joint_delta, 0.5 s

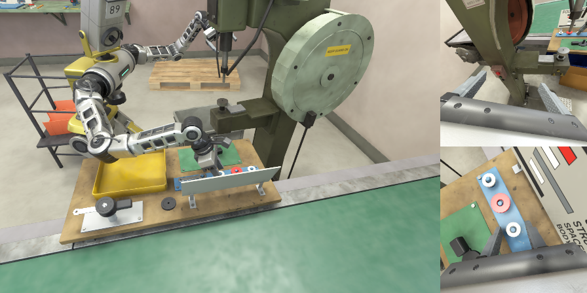R joints 69 56 -49 72 -112 82 6, 587 -433 832, 44 2 -90, 5 -100 0, 48. L joints 71 50 -25 92 -96 79 -36, 563 257 1062, 68 -56 -48, -73 -54 -42, 110. Torso joints 237. Base. Camera 597 -983 1426, -2 76 -65, 100 6 4

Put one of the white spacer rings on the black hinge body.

R505500500499500505500473 B500500500
